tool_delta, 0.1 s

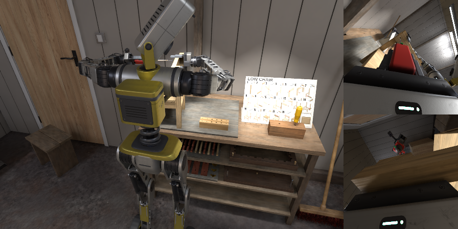R -16 483 1408, -99 0 14, 0 100 -1, 60. L -207 480 1467, 99 -1 -14, -10 -70 -70, 42. Base. Camera 1620, -2 53 85, 100 4 0

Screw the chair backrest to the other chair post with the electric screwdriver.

R500500500500500500490 L500502506500502500490 B500500500
